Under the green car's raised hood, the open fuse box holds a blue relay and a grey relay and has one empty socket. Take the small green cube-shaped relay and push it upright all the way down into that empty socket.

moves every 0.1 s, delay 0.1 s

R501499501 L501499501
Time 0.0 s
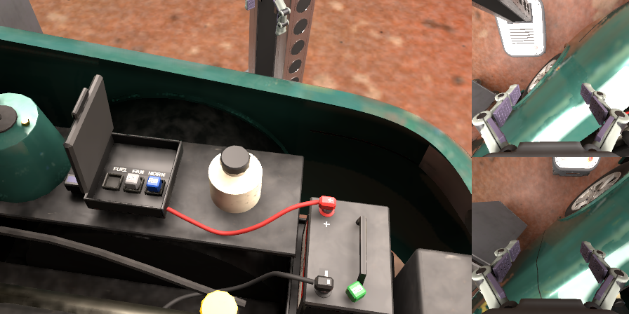C554 R368653521500600500560500420106e430623566 L511674481501600501560500420106e589597492

L498498498
L495496494
L488492485499499500500
L482488476499498501500
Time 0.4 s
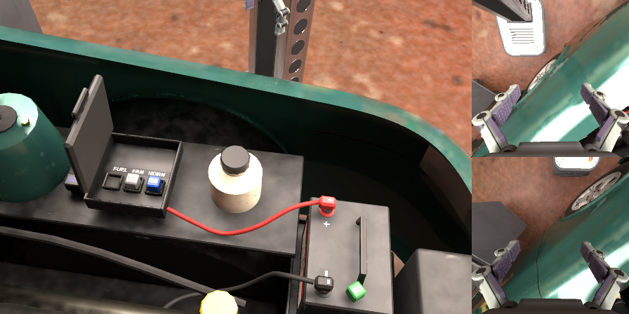C554 R368653521500600500560500420106e430623566 L510673479501600501560500420106e588598488

L473483464
L465479453499497502500
L461476443499496502500
L461474436498494502500
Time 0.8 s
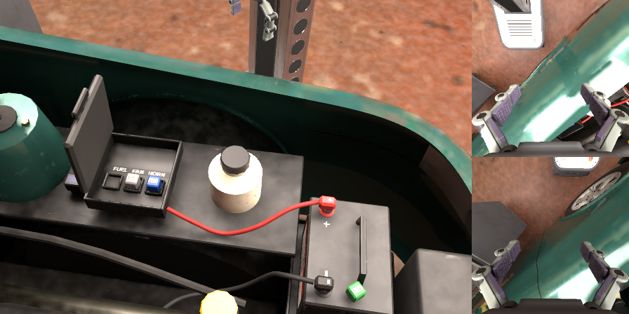C554 R368653520500600500560500420106e430623566 L499667465499600500563500422106e580596466

L466473431498493502500
L473474427497490503500
L482475423497488503500
L491478419496486503500
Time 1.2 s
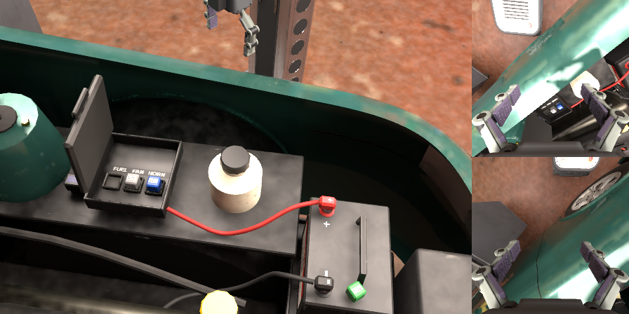C554 R368653521500600500560500420106e430623566 L489658441498600498570500429106e571587450

L499480418496484503500
L505481417496483503500
L511481418495482503500
L516480419495481503500
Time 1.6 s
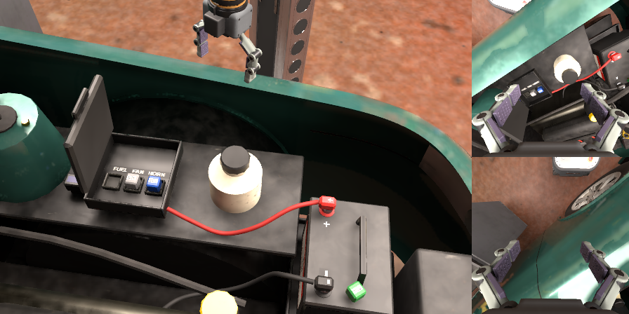C554 R368653520500600500560500420106e430623567 L490652413495600494583500444106e567573442

R500499502 L523479421494480503500e492465490
L527477423493479503500e495473494
L532475425492479502500e495474495
L535473427491478503460e498492498
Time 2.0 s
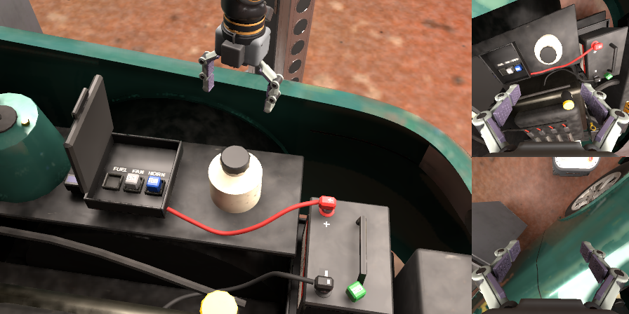C554 R368653521500600500560500420106e430624567 L497645387494599486593501464106e565564439

L541472430490478502460e498500499
L546470433490477501460e502516503
L550470437490477500500
L553469439490477500460
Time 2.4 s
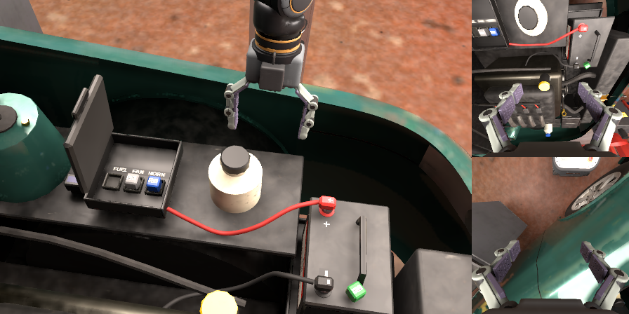C554 R368653521500600500560500420106e430624567 L511635363497597475599501490088e565566439

L556470444490477499460
L559469447490477498468
L561469454490478497500
L562468460491479497500
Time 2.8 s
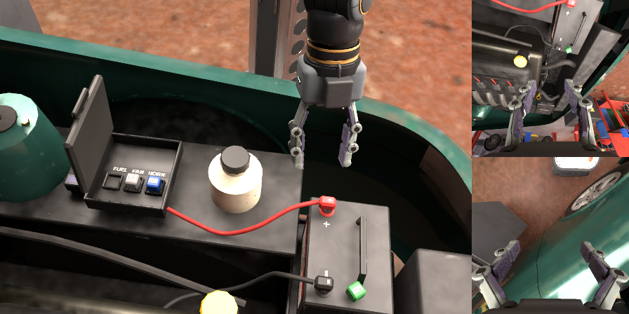C554 R368653520500600500560500420106e430624567 L530624344504594466599501515043e561574438

L559471468492482497500
L552474474493484497500
L540481482494488497500
L528486488496491496500
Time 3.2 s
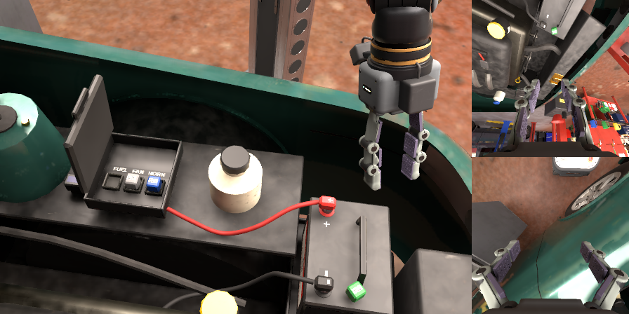C554 R368653521500600500560500420106e430624567 L548615334512591461594502534042e555575436

L516493494
hold
L502499502
L500499503499500499500
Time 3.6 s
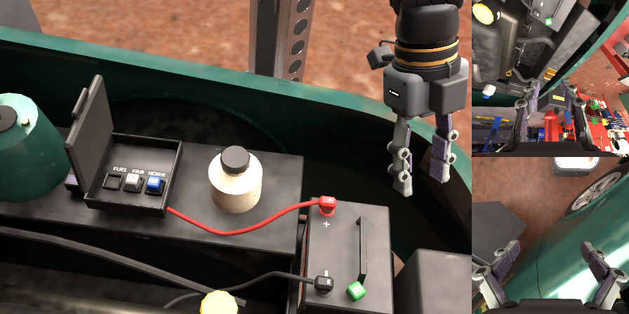C554 R368653521500600500560500420106e430624567 L551614331516590460593500538042e552575435

hold
hold
hold
L500499503
hold
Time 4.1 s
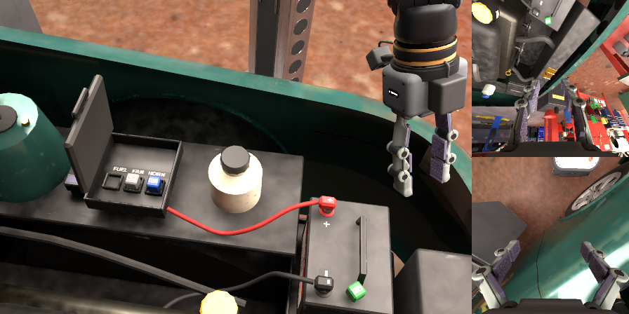C554 R368653521500600500560500420106e430624567 L551614331517590459593500538042e553575435

R500500501 L501500503
R500503501e500503499 L501502503e497505499
R501508501e500507499 L501507503e497509499
R501513502e500513499 L500512503e497515499
R501517502e500518499 L500517503e497520499
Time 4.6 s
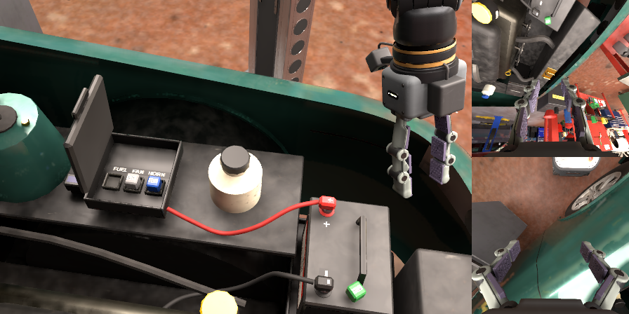C554 R368655520500600500560500420106e430625567 L552615332517590459593500538042e553577435

R500522502e499523499 L500521503e497524499
R500526501e499526499 L500525503e498528499
R500531501e500528499 L500529503e498530500
R500533501e501528499 L501532503e498531500
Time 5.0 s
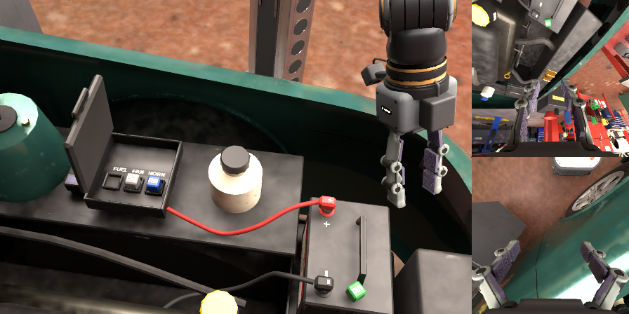C554 R368663521500600500560500420106e430634567 L551623332517590460593500538042e553586435

R500532502e501528500 L501532503e498530500
R500529502e500527499 L501529503e498529500
R500527502e500527499 L501526503e498529499
R500526501e500527499 L500525503e497529499
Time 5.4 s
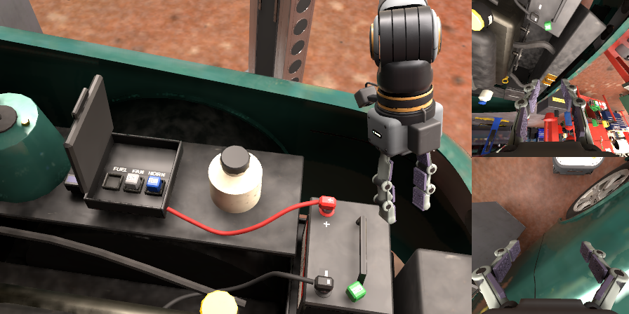C554 R368673521500600500560500420106e430643567 L552634332517590460593500538042e553595435

R500527501e500527499 L500526503e497529499
R500525501e500526498 L500525503e497528499
R501526501e500526499 L501526502e498528499
R501525501e500526499 L501525502e498528499
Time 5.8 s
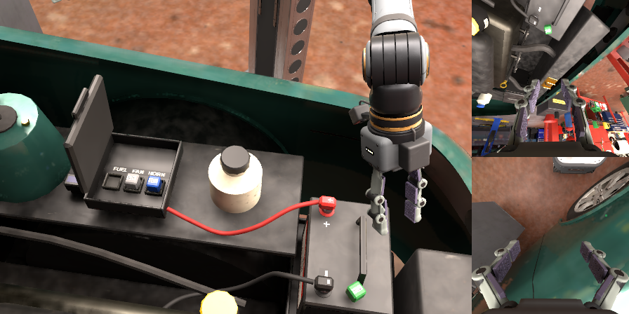C554 R368682521500600500560500420106e430652567 L551643332517590460593500538042e553604435

R501526501e500526499 L501525503e498528499
R500527502e499526499 L500526503e498528499
R500526502e499526499 L500525503e498528499
R500526502e499526499 L500525503e498528499
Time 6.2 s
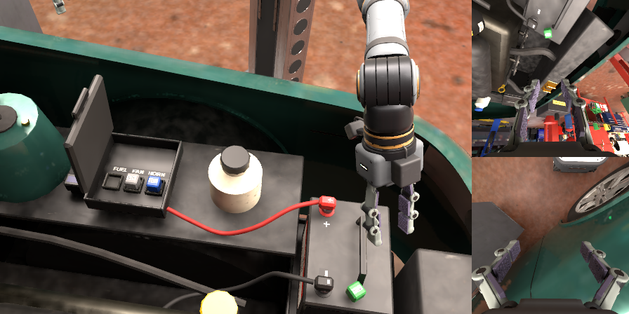C554 R368691521500600500560500420106e430661567 L552652332517590459593500538042e553613435

R500525501e499526498 L501524503e498528499
R500526501e499527499 L501525503e498528499
R500526501e499527498 L501525502e497529499
R500527501e500527499 L500527502e497529499
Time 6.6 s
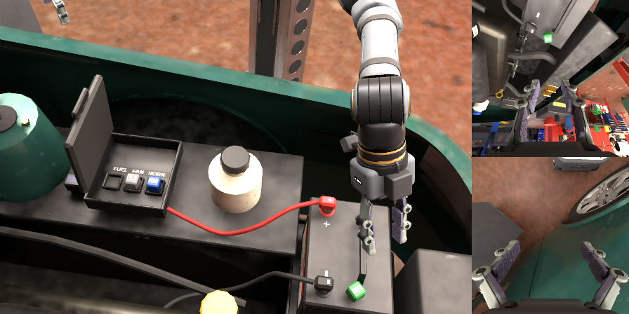C554 R368700521500600500560500420106e430670567 L552661332517590460593500538042e553622435

R500526501e500526499 L500526502e497528499
R500526501e500526499 L500526503e498527500
R501525501e500526499 L501524503e498527500
R501525501e500527499 L501524503e498528499
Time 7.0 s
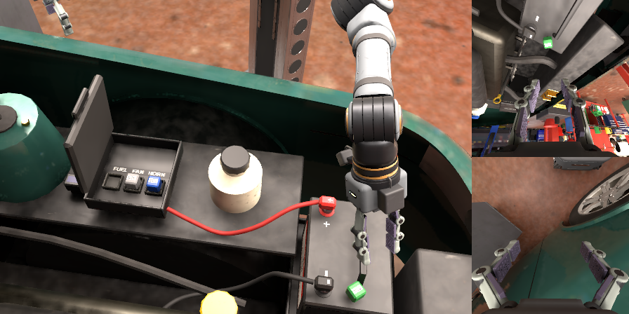C554 R368709521500600500560500420106e430679567 L551670332517590460593500538042e553631435

R501527501e500527499 L501525502e498529499
R500528501e500527499 L500527502e498529499
R500527501e499526499 L500526502e498528499
R500526501e499526499 L500525503e498528500
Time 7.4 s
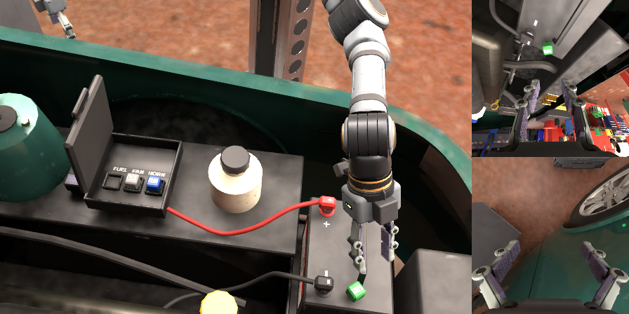C554 R368718521500600500560500420106e430688567 L552679332517590459593500538042e553640435

R500525502e499527499 L500525503e498528499
R500526502e499527499 L500525503e498529499
R500526501e500527499 L500526502e498529499
R500525501e499526499 L500524502e498528499
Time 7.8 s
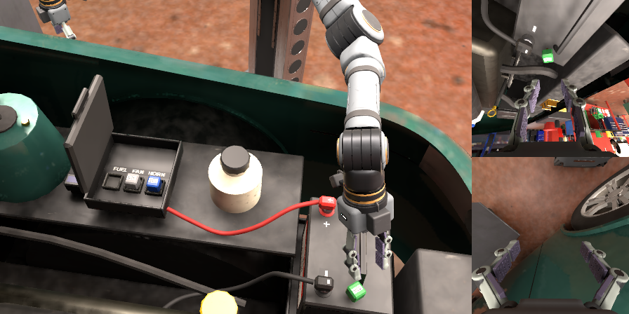C554 R368727521500600500560500420106e430697567 L552688332517590460593500538042e553649435

R500522501e499526498 L501521502e498527499
R500517501e499522498 L501516502e498523499
R501512501e499516498 L501511502e498517499
hold
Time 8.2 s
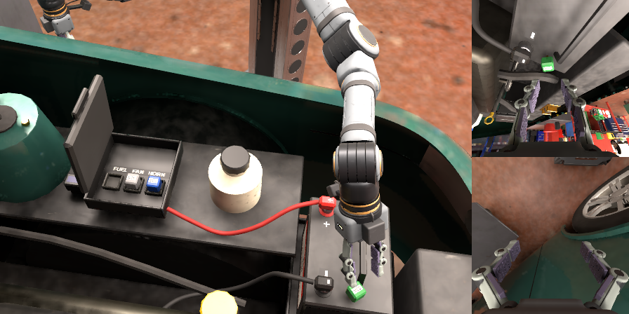C554 R368734521500600500560500420106e430705567 L552695332517590459593500538042e553657435

R501503501
L500500503
hold
hold
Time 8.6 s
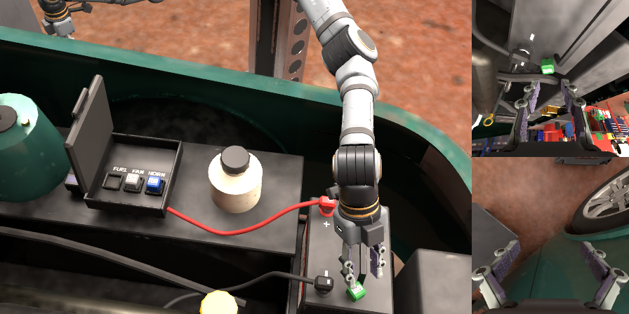C554 R368736521500600500560500420106e430706567 L552696332517590459593500538042e553658435

R500500501
hold
L500500502
L500504501
L500510500
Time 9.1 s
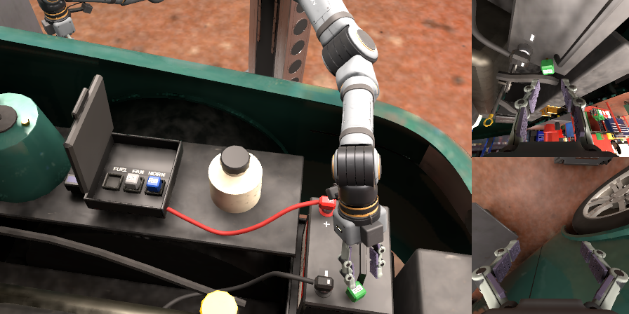C554 R368736521500600500560500420106e430706567 L552697332517590459593500538042e553658435

L499518499500499500500
L499525497
L500527496
L501524495500499500500
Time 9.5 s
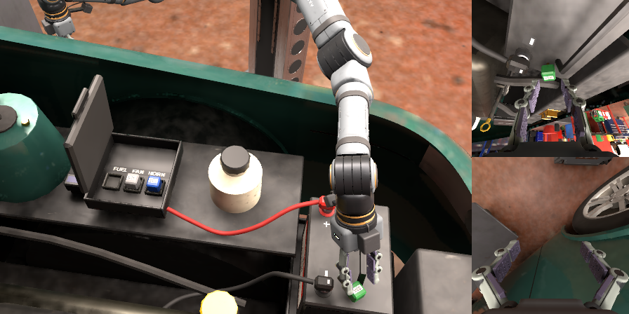C554 R368736521500600500560500420106e430706567 L551704330517590460592500539042e549660434

L502518495
L502512496
hold
hold
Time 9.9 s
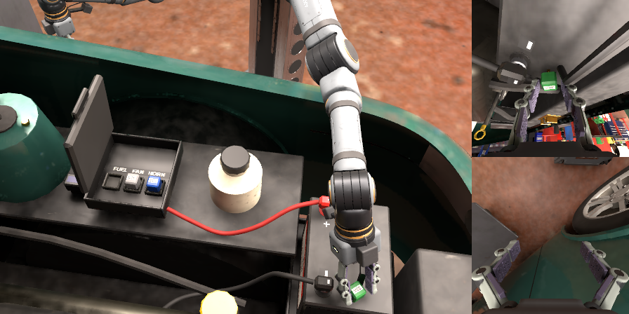C554 R368736521500600500560500420106e430706567 L552710328517590460592500539042e543661433

hold
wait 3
L500497504
hold
hold
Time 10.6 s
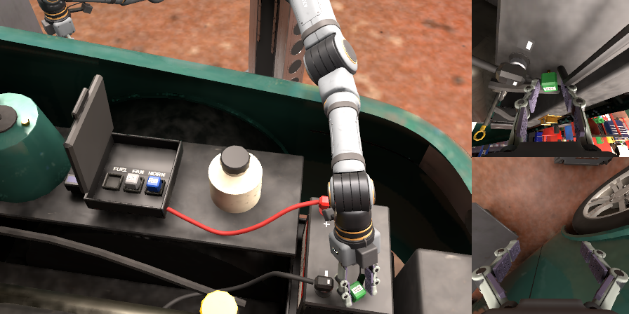C554 R368736521500600500560500420106e430706567 L552710328517590460592500539042e544661433

hold
L500499503
hold
hold
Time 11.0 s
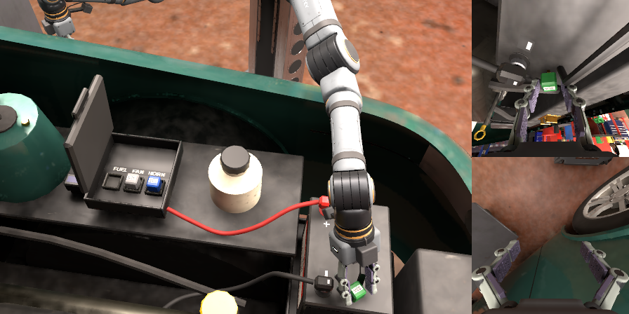C554 R368736521500600500560500420106e430706567 L552709329517590460592500539042e545661433

L500498503500500500460
L500498502500500500460
L500498502500500500460
L500499502500500500462
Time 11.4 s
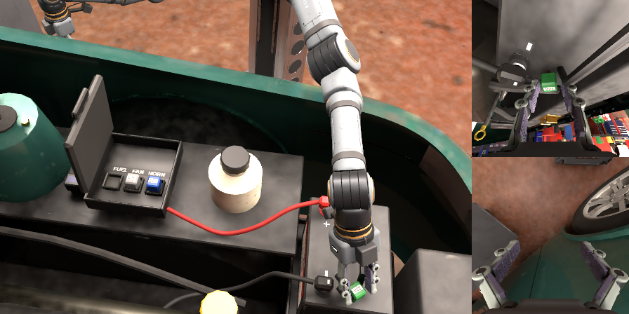C554 R368736521500600500560500420106e430706567 L552709329517590460592500539033e545661433

hold
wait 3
R500499501 L501498502
R500495501e499496499 L501495502e501497500
R500489501e499490499 L501489502e501491500
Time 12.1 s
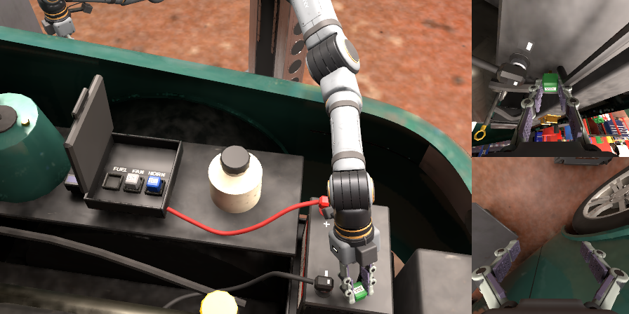C554 R368736521500600500560500420106e430706567 L552709329517590460592500539027e545661433

R500481501e500482499 L501480502e501483501
R500474501e499476499 L500472503e500477500
R500468501e498473498 L500466503e500473500
R500469501e499473498 L500467502e500473500
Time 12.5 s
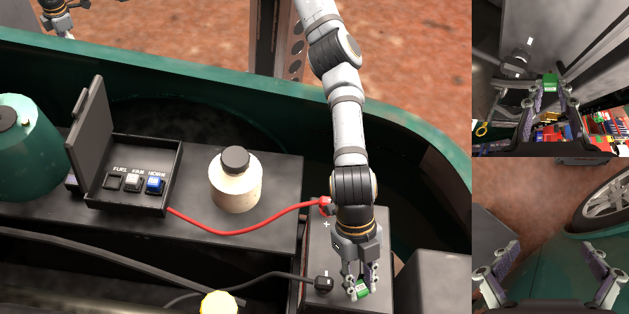C554 R368730521500600500560500420106e429699566 L552703329517590460592500539027e545655433

R500470501e499473499 L500470502e499474500
R500473501e500473499 L500472502e499474500
R500472501e500473499 L500472502e499474500
R500474501e500473499 L500472502e499474500
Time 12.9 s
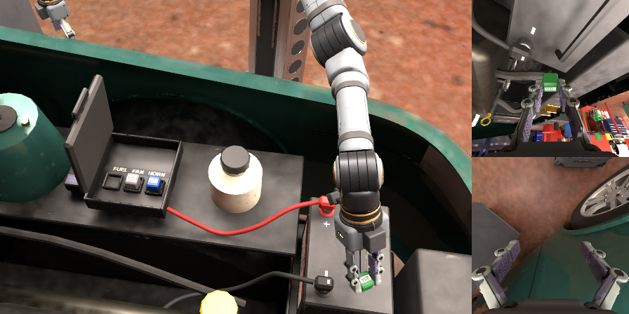C554 R368720520500600500560500420106e429690566 L552694329517590460592500539027e545646433

R501473502e500473499 L500472502e499474500
R501473502e500473499 L500472502e499474500
R501474501e500473499 L500473502e498474500
R500474501e500473499 L500473502e498474500
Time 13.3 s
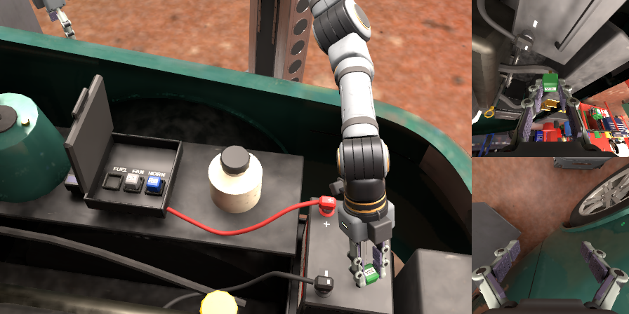C554 R368711521500600500560500420106e429682566 L552685329517590460592500539027e545637433

R500474501e500473499 L500472502e499474500
R500474501e500473499 L500473502e499474500
R500473501e500473499 L501472503e499474500
R500473501e500473499 L501472503e499474500
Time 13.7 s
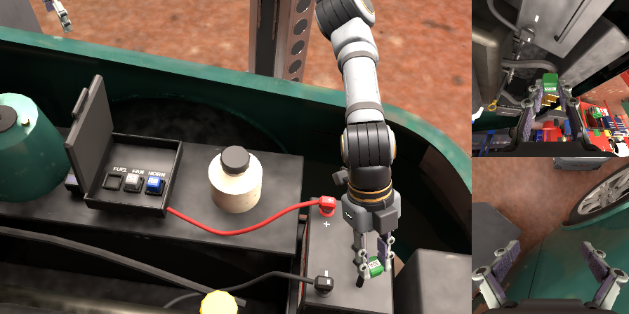C554 R368703521500600500560500420106e429673566 L552676329517590460592500539027e545628433

R500474501e500473499 L501473503e499474500
R500477501e501474500 L500477502e498475500
R500484502e501479500 L500483502e497480500
hold
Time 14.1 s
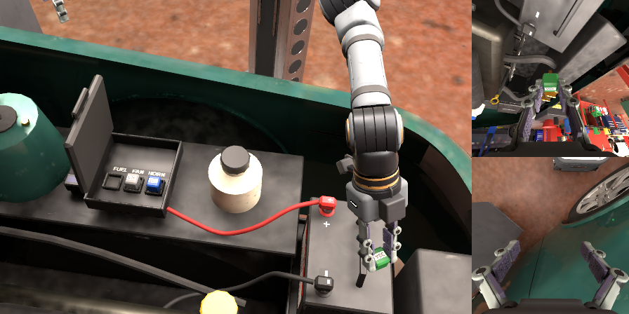C554 R368694520500600500560500420106e429665566 L552668329517590460592500539027e545620433

hold
hold
hold
hold
L496498505499503500500
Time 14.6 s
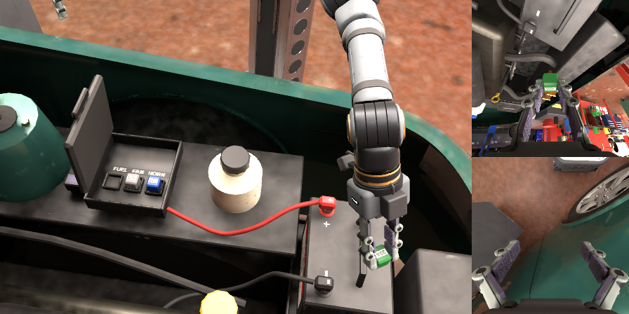C554 R368693521500600500560500420106e430664567 L552667329517590460592500539027e545619433

L489500508499506500500
L478503514499511500500
R501499501 L467506520500516501500
L453509527501523501500
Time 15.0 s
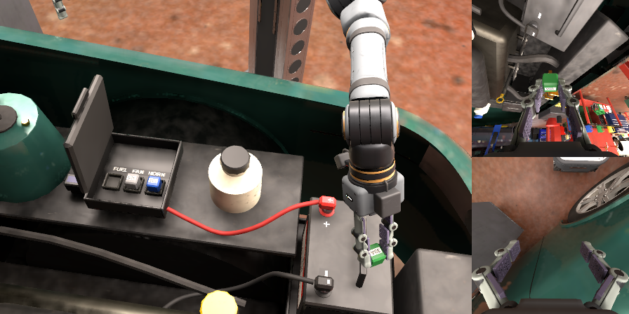C554 R368693521500600500560500420106e430664567 L548668330515589458595500533027e553621436

L442511533501529501500
L433513538502533501500
L429515541502535501500
L427515542502535501500
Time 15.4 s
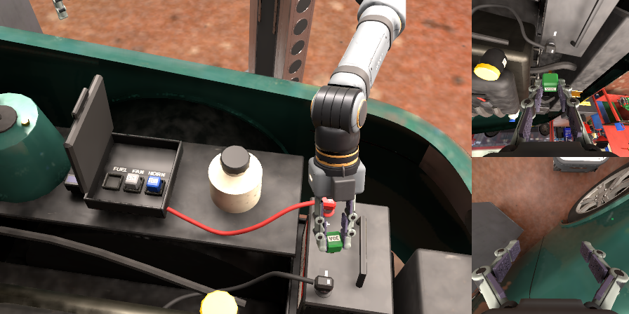C554 R368693521500600500560500420106e430664567 L529672340502589455600499502027e563615440

L427515542501536501500
L427514541501536501500
L428514541501536501500
L428513540500536501500
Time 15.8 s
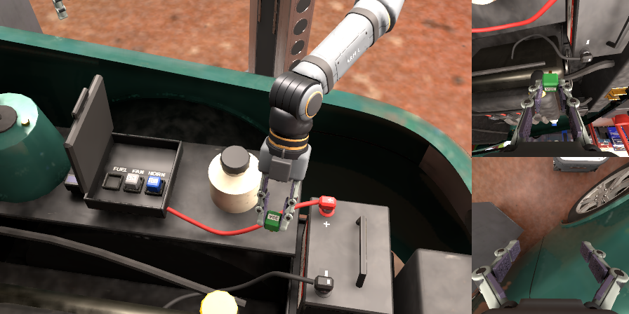C554 R368693521500600500560500420106e430664567 L505678353484590459593499462027e563620441

L428514540500535501500
L428514540500535500500
L428514540500535500500
L428514540500535500500
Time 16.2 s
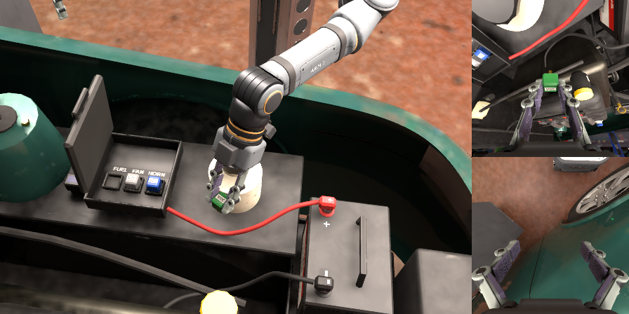C554 R368693521500600500560500420106e430664567 L481683365469590470570500429027e552637443

L428514540500535501500
L429514540500535501500
L429515540500535500500
L430516540499534500500
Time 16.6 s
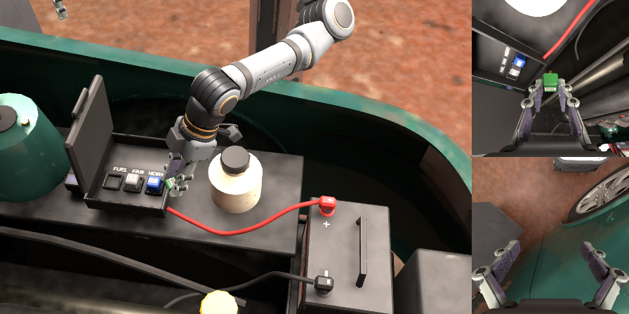C554 R368693521500600500560500420106e430664566 L457688378459590485536501407027e532649447

L431517540499534500500
L437519537499531500500
L445521532500527500500
L460525523500518500500
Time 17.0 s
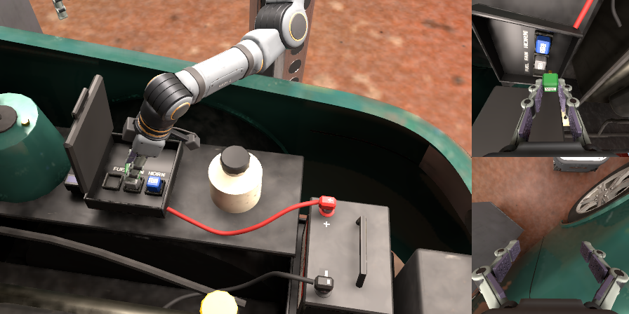C554 R368693521500600500560500420106e430664566 L434695390456590501498500400027e511652451

L475526514499510500500
L488524507499504500500
L496518503
L499510501
